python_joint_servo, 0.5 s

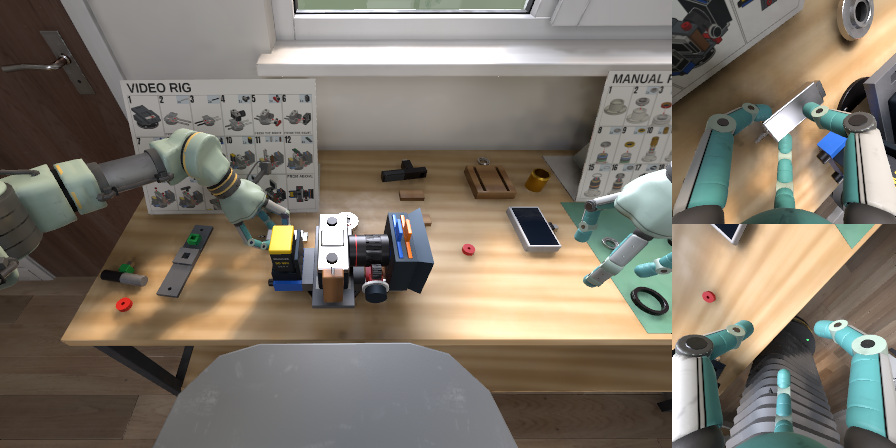R joints 111 79 -99 123 -122 121 -7, 355 -398 191, -1 0 -100, -98 -17 1, 78, tips 0 -47 147, 41 23 147, -41 24 146. L joints 78 38 -92 83 -97 73 -74, 547 133 25, -2 -45 -89, -5 -89 45, 40, tips 0 33 146, 22 -12 147, -23 -12 147. Torso joints 294. Base. Head -1 49. Camera 103 -2 566, 65 -1 -76, -1 -100 0
right.servo_j([1.929, 1.372, -1.727, 2.145, -2.121, 2.104, -0.116])
right.gripper.move(0.078)
right.move_thumb(0.000, -0.047, 0.147)
right.move_index(0.041, 0.023, 0.147)
right.move_middle(-0.041, 0.024, 0.146)
left.servo_j([1.355, 0.662, -1.601, 1.453, -1.695, 1.275, -1.299])
left.gripper.move(0.040)
left.move_thumb(0.000, 0.033, 0.146)
left.move_index(0.022, -0.012, 0.147)
left.move_middle(-0.023, -0.012, 0.147)
torso.move(0.294)
base.move(0.000, 0.000, 0.000)
head.move(-0.010, 0.853)

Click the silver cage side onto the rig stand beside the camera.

right.servo_j([1.929, 1.374, -1.727, 2.145, -2.121, 2.103, -0.117])
right.move_middle(-0.041, 0.024, 0.147)
left.servo_j([1.437, 0.631, -1.654, 1.501, -1.772, 1.334, -1.198])
left.gripper.move(0.025)
left.move_index(0.010, -0.010, 0.143)
left.move_middle(-0.010, -0.011, 0.143)
